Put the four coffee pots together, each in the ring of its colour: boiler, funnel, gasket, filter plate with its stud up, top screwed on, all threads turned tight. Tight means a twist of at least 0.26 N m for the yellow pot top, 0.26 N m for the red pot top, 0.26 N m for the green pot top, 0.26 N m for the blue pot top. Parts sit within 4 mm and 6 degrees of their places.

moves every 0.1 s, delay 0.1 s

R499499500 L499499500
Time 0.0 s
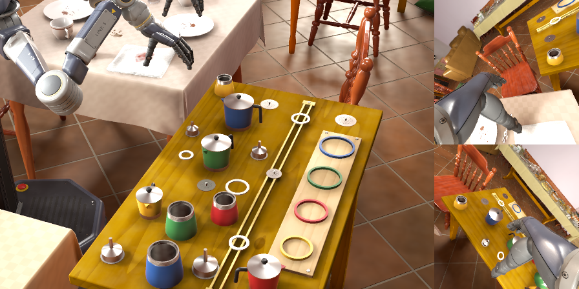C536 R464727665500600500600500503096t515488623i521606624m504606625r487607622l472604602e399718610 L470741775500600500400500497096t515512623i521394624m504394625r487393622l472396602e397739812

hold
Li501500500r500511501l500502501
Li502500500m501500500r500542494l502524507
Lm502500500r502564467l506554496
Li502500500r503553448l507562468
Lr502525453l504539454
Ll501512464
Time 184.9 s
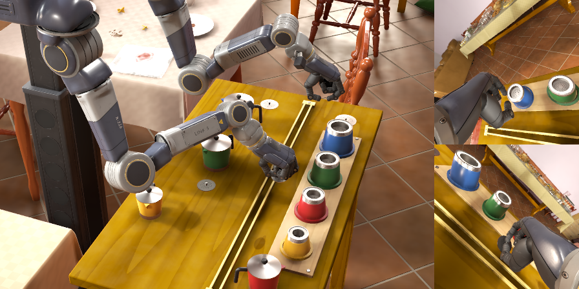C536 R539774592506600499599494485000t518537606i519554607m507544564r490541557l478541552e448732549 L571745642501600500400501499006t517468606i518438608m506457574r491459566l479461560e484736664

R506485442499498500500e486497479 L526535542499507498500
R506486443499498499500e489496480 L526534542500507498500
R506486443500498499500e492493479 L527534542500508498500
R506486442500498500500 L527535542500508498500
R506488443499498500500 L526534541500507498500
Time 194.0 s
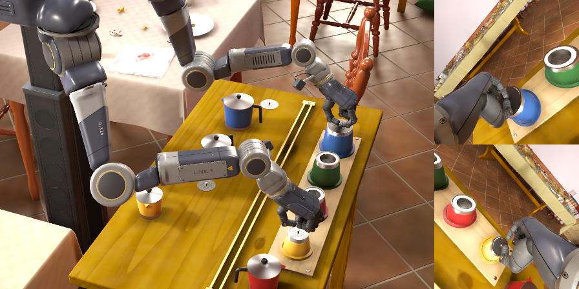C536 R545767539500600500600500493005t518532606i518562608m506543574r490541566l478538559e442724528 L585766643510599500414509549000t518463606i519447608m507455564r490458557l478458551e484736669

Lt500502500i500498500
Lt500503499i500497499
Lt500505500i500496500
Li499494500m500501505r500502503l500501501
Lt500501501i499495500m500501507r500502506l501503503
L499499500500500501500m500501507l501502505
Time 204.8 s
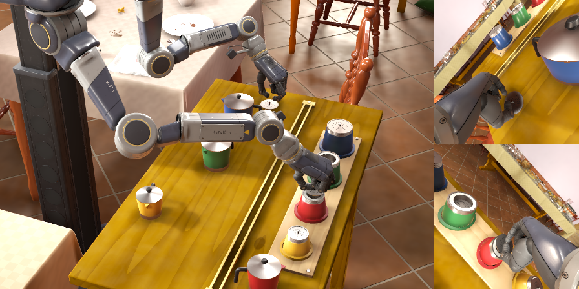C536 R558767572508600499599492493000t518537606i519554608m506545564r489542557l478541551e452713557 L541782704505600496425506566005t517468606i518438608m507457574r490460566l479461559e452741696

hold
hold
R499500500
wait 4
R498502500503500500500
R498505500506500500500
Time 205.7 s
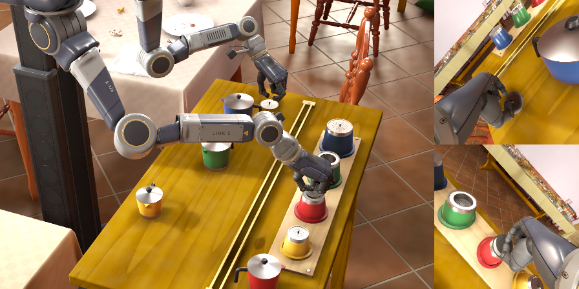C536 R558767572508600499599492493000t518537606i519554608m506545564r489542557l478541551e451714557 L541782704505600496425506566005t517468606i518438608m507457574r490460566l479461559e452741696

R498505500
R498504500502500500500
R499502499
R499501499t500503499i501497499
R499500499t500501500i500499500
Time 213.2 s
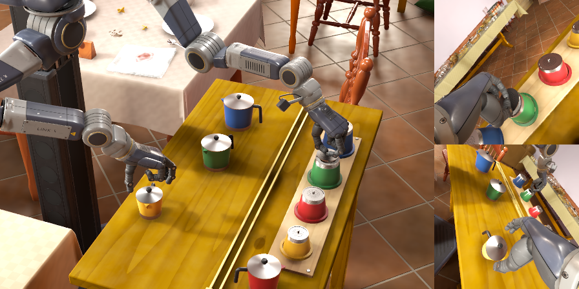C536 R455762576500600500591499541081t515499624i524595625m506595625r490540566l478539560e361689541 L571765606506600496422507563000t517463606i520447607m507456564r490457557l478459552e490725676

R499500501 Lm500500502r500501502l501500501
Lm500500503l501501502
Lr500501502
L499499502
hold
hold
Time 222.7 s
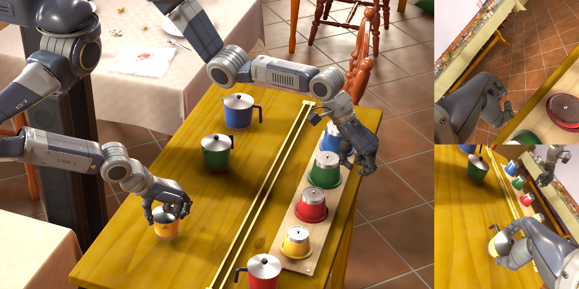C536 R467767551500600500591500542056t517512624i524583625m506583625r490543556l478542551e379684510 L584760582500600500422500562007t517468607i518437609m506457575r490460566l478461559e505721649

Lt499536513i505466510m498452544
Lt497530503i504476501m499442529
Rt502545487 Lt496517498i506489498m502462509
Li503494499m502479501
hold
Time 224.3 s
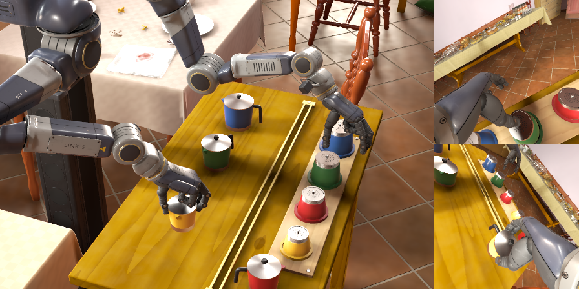C536 R479748539499600500597501524056t516511624i524583625m506583625r490543556l478542551e383678506 L578754605501595469407513536081t515501625i523405626m506406626r490460566l478461559e490734661

R532455473500512499500 L461505467480483503500t500499500i500501500m501501500
R539462476500511499500 L461510450480483503500t500499500m501502500
R547472482499511500500e547490483 L463511448481482502500t500495500i500504500m500504499r500499498l501499498
R551488495499511500500e555498484 L466510451481483502500t500500499i500499500m500501500r500499500l501500500
R551503505499511499500e560507490 L468510454481484502500t500501500i500501500m500499500
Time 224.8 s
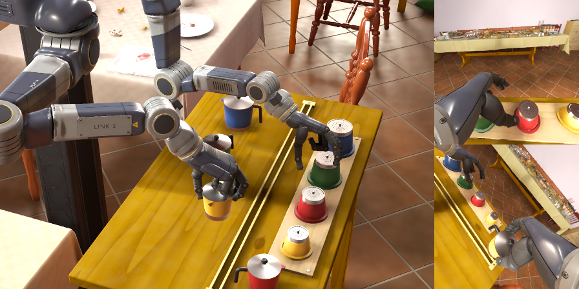C536 R500729526499600500600501503056t515511624i524583625m506583625r490543556l478542551e399670498 L559756584513579440401515498073t515496625i523408626m506410625r490460565l479461559e468740664

R547515512500510499500e557516495 L469510457482485503500r500500501e489502491
R543521515499510499500e555520501 L469508457483485502500e491499484
R541525517499510499500e553523506 L468512457483485502500m500499500e493498480
R541527518499510499500e553523511 L471518459482484502500e494496474
R541528517499510500500 L476525462483485502500e496494468
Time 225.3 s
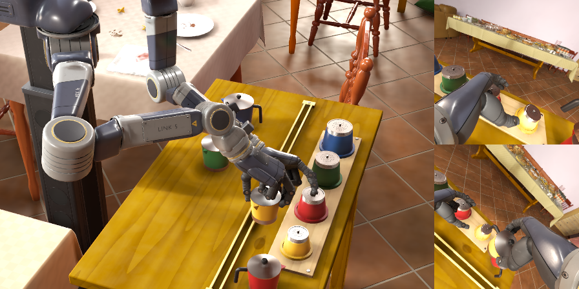C536 R526739533500600500599500483056t515511624i524583625m506583625r490543556l478542551e429677496 L543762560530558424406506467076t515499625i523408626m506408625r490460566l479461559e462741659

R540528517499510500500 L491528463489491501500e504491462
R537527516499511500500 L507529465
R524524511499509499500 L513522473499500500500
R510518505499506499500 L510513483
R501509502500503499500 L504505493
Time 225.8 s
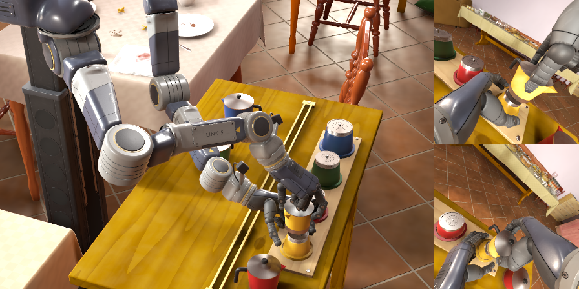C536 R544753540499600500594501466056t515511624i524583625m506583625r490543556l478542551e453688506 L543776542538548421410500457076t515499625i523408626m506408625r490460566l479461559e465735640

hold
L499499502
R499500501499500500500
R500500501
hold
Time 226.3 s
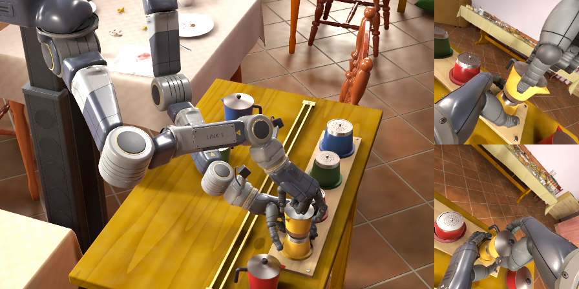C536 R544755540500600500593500464056t515511624i524583625m506583625r490543556l478542551e453690507 L544777541538548421410500457076t515499625i523408626m506408625r490460566l479461559e467734637

hold
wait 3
R500500501 L501499501
R500502501t504545486 L502500501
R500503502
R500502502
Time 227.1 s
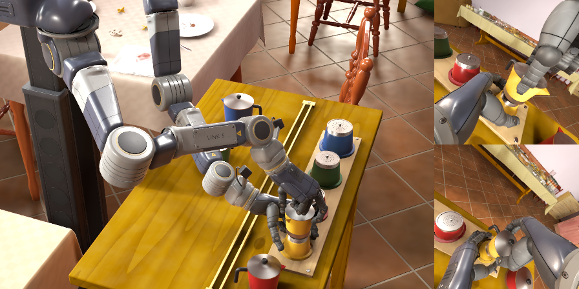C536 R544756540500600499593500464056t515511624i524583625m506583625r490543556l478542551e454691508 L544777541538548421410500457076t515499625i523408626m506408625r490460566l479461559e467734636

hold
R499500502
R499501501
R500503501
R500504501
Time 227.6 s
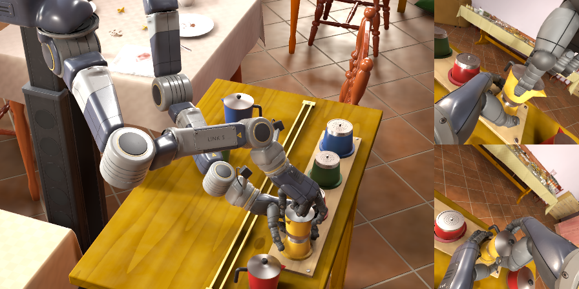C536 R544757540500600500593500464056t515511624i524583625m506583625r490543556l478542551e454691508 L544777540538548421410500457076t515499625i523408626m506408625r490460566l479461559e467734636

R499504501
hold
hold
hold
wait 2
Lt500497500i500503500m500505500
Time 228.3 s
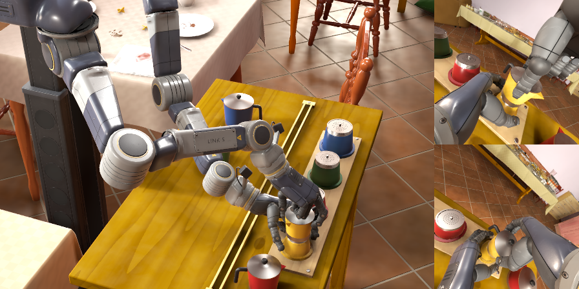C536 R544758540500600499593500464056t515512624i524583625m506583625r490543556l478542551e454692508 L544777541538548421410500457076t515499625i523408626m506408625r490460566l479461559e467734636

L499499502
Li500503500m500505500
Rt505545486 L499499502t500497500i500503500m500505500
Lt500497500i500503500m500505500
Lt500497500i500504500m500505500
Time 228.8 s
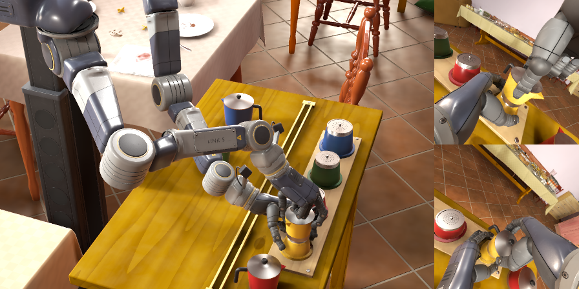C536 R544758540500600499593500464056t515512624i524583625m506583625r490543556l478542551e454692508 L544777541538548421410500457067t515495625i523412626m506414625r490460566l479461559e467734637

Lt500497500i500503500m500505500
Lt500497500i500504500m500505500
Lt500497500i500504500m500502500
Lt500497500i500504500m500499500
Lt500497500i500504500m500499500
Lt500496500i500505500
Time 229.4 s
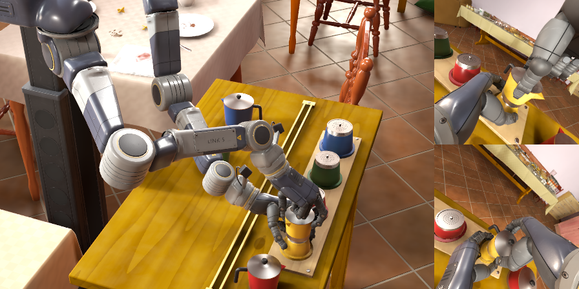C536 R544758540500600499593500464056t515511624i524583625m506583625r490543556l478542551e453692508 L544777541538548421410500457057t515490625i523419626m506418626r490460566l479461559e467734637

Lt500496500i500505500
Lt500496500i500505500
Lt500493499i500504499m500504499
Lt501476496i499512498m499512497r500500498l500499498
Lt503461489i498520495m499520494r500500497l500500497
Lt504457487i498522495m499521494
Lt504456486i498524494m500523494r500500497l501500498
Li498524494r500500497l501499498
Lt504457485l501499498
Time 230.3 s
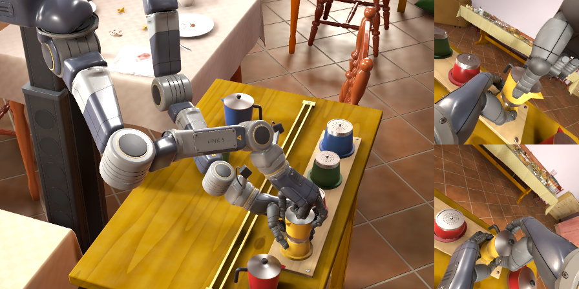C536 R544758540500600499593500464056t515511624i524583625m506583625r490543556l478542551e453692508 L544777541538548421410500457049t515485624i524423625m506420625r490460563l479461556e467734637

R500500502500510500500e507502505 Lr500500497l500500498
R500500502500528500500 Ll500500498
R500499503500540500500e527511523
R500499503500544500500 Lr500499497l500499498
R500499502500545500500e532508531
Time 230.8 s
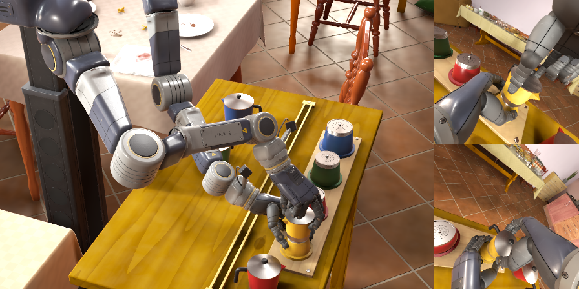C536 R544758540500600500576500435056t515512624i524583625m506583625r490543556l478542551e460695513 L544777541538548421410500457048t516485624i524424625m507420625r490460559l479460553e467734637

R500499502500545500500
R500499502499545500500e531503536
R500499502500545500500 Lr500499499l500499499
R500499502500537500500 Lt501477496i498512498m499512498
R499499502500523500500 Lt500501500i500501500m500501500r500501500l500500501
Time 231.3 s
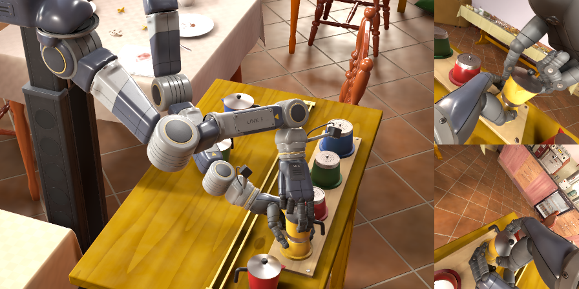C536 R545758540500600500503500400056t515512624i524583625m506583625r490543556l478542551e475698531 L544777541538548421410500457048t516485624i524424625m507420625r490459557l478459552e467734637

R499499502500512500500t505545486i496475495 Lt500501500i500499500m500499500r500501501l500501501
Lt500502500i500497500m500497500
Lt500502500i500496500m500496500
Lt500508500i500492500m500492500r500500502l501500501
Lt500509500i500491500m500490500r500500504l500500503
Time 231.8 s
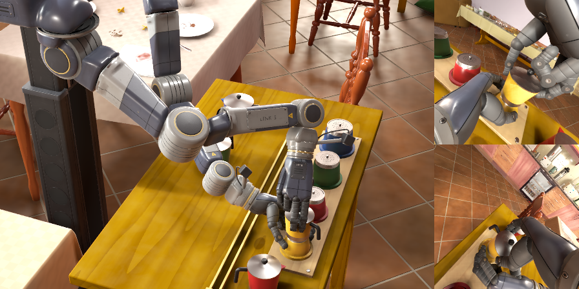C536 R545759540500600500480500402056t516511624i523583625m505583625r490543556l478542551e479698537 L544777541538548421410500457055t515488624i524420626m507417625r490459557l478459552e467734637

Lt500506500i500494500m500494500r500501504l501501503
Lt500501500i499498500m499500500r500500506l500501502
L500499501m499504500l501502503
Lt500498500
L500499501r500500502l501501503
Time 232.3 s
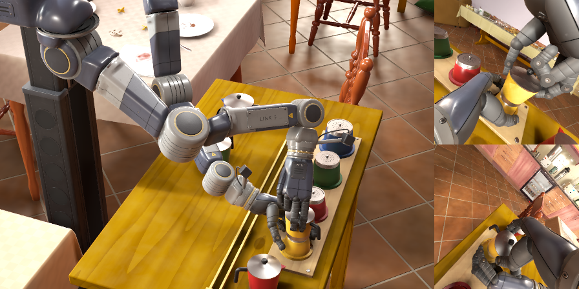C536 R545759541500600500480500402056t516511624i523583625m505583625r490543556l478542551e479698537 L544777541538548421410500457069t515495625i524412626m506411625r490460564l478461556e467734637

Rt503545486
hold
Ll500499501
R499498501500496500500
R499496501500489500500e495497490
R499496500500475500500t502545486i498475495e488497479 L499498501
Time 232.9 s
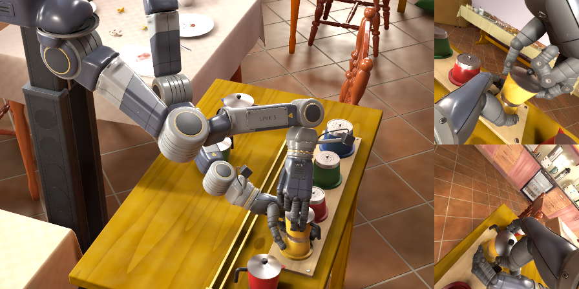C536 R545758541500600500482500402057t516511624i523583625m505583625r490543556l478542551e479698536 L545777541538548421410500457067t515494624i523412626m506412625r490460566l479461559e467734637

R499497500500463500500e479498469
R498498501500458500500
R498498501500456500500e472497467 Lt500496500i500503500m500504500
R498498501500456499500 Lt500495500i500504500m500505500
R498498501500457499500e469492470 Li500504500m500505500
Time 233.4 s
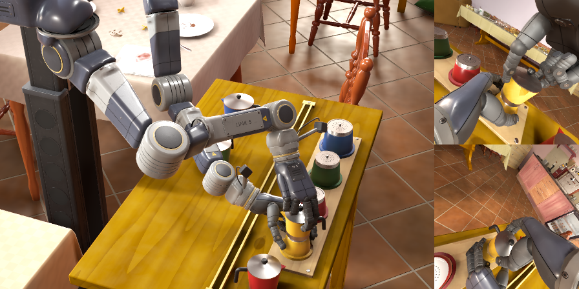C536 R545758541499600500546500411056t515511624i523583625m505583625r490543556l478542551e468697521 L544777541538548421410500457066t515494625i523413626m506413625r490460566l479461559e467734637

R499498501500457500500 Lt499496500i500504500m500505500
R499498501500460500500e476487478 Lt499496500i500504500m500505500
Li500505500m500505500
R500497500500500499500 Lt500501500i500505500m501500500
R501497501500511500500 Li500505500
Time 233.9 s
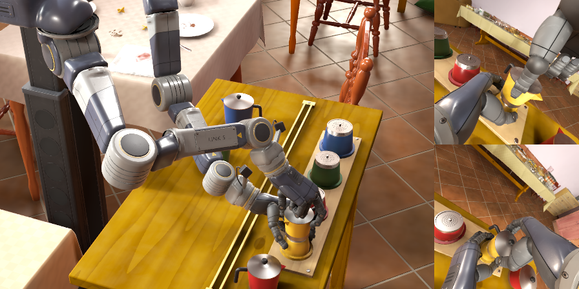C536 R544758541500600499592500460056t515511624i523583625m505583625r490543556l478542551e454692509 L544777541538548421410500457055t515489625i523420626m506419626r490460566l479461559e467734637

R501498501500517500500 Li500505500
R500499501500531500500e520508518 Li500505500
R500498501500544500500t502545487i498476496m501477494 Lt500492499i500504499m499504499
R501498502499549500500e536507534 Lt501475496i499512497m499512497r500500498l500500498
R501499501499550500500 Lt503460490i498520495m499519495r500500497
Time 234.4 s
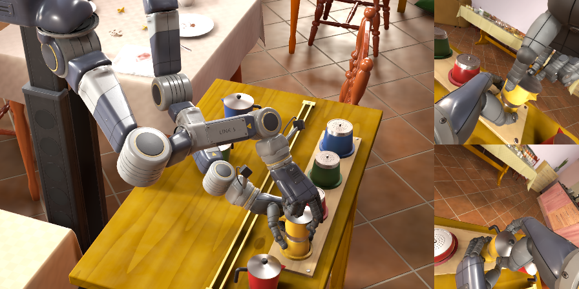C536 R544758540500600501565501424056t514511624i523583625m505583625r490543556l478542551e462696516 L545776541538548421410500457053t515490624i524424626m507419625r490460566l479461559e467733637

R500498501499550500500 Lt503457487i498523494m499521494l501500497
R499498501499548500500e531499540 Lt502468492i498517496m500515496
R498498501499534500500t506545487 Lt500489499i499505499m500505499r500500501l500500501
R499498501499518500500 Lt500502500i499498500m500499500r500500502
R499498501500507500500 Lt500503500i500497500m500497500
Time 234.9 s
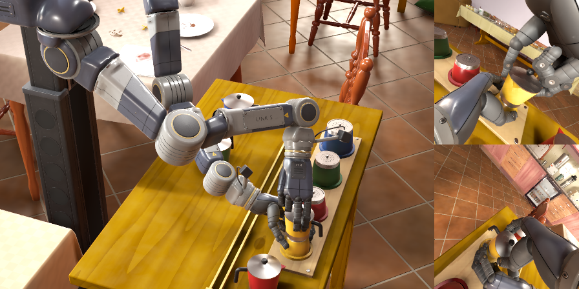C536 R545758540500600500486500401056t512511624i524582625m506583625r490543556l478542551e478698535 L545777541538548421410500457049t515487624i524425625m506421625r490460563l479461556e467734637

R499498501500502500500t507545487 Lt500504500i500496500m500496500
Lt500504500i500496500m500496500
Lt500506500i500489500m500494500l500500501
Lt500503500i500491500m500496500r500500501
hold
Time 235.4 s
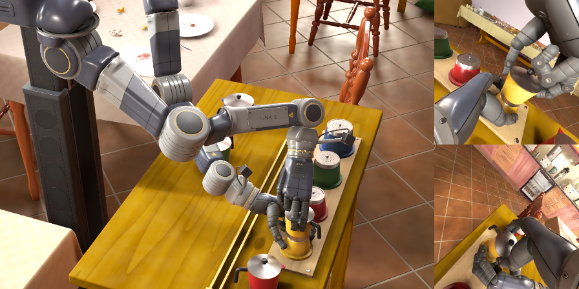C536 R545758540500600500480500402057t514511624i524582625m506583625r490543556l478542551e479698537 L544777541538548421410500457061t515493624i524418625m506415625r490460565l479461558e467734637

R499497500
Ll500500501
hold
hold
R499498501500481500500
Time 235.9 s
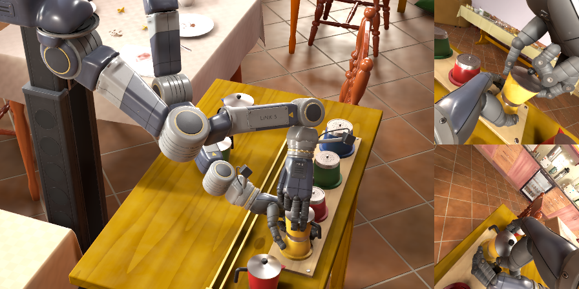C536 R545758540500600500480500402057t514511624i524582625m506583625r490543556l478542551e479697536 L544777541538548421410500457067t515494624i524412625m506413625r490460566l478461560e467734637

R499499502500461500500e478501468
R498499501500454500500 L499499501500499499500
R497498501500454500500e470497464 Lt500495500i500504500m500504500
R498498501500453500500 L499499501500500500500t500494500i500505500m500505500
R499498501500453500500e467492468 L499499501i500505500
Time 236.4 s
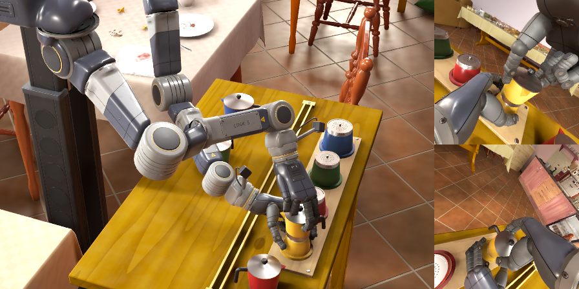C536 R544758540499600500550500413057t515511624i524582625m506583625r490543556l478542551e468698522 L544777541539548421410501456063t515492624i524414625m506414625r490460566l478461560e467734637

R499498501501454500500e469488471 Lt500495500i500505500m500505500
R499498501501458499500 Lt500496500i500505500m500505500
R499498501 Lt499500500i500505500
R500497501500499499500 Li500505500m500499500
R500497502500511500500 Li500505500
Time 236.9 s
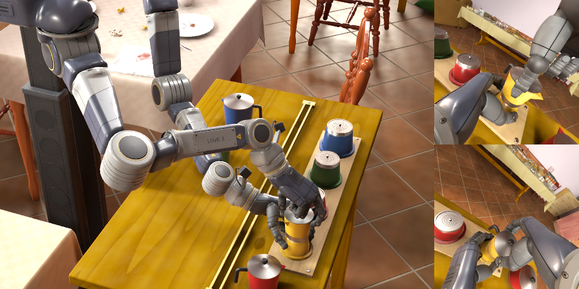C536 R544758540500600500592500460057t515511624i524582625m506583625r490543556l478542551e454694509 L544777541539548421410500456054t516489624i524422625m506419625r490460566l478461560e467733636

R500498502500518500500e513503509 Li500505500
R501498501500531500500 Lt500492500i499503500m500503500
R501498500500543500500e531508527 Lt502475496i498510498m500512498r500499498l501500498
R500498501499549500500 Lt504460489i497519495m499519495r500500497
R500498501499550500500e537505538 Lt504457487i497523494m499521494l501500497
